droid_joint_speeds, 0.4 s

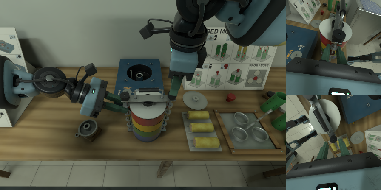R joints 131 28 -87 108 -74 96 3, 434 -86 1064, 1 0 -100, 98 -20 1, 34. L joints -53 129 62 119 -37 23 -66, 430 61 972, 1 -86 -51, -100 -1 -1, 21. Torso joints 419. Base. Head 0 50. Camera 184 0 1322, 64 0 -77, 0 -100 0

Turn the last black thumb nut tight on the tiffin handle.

[-0.18, -0.02, 0.18, 0.00, -0.11, 0.15, -2.05, 0.69, -0.03, 0.00, 0.00, -0.01, 0.00, 0.00, -0.01, 1.00, 0.005, 0.000, 0.000, 0.000, 0.00, 0.00]
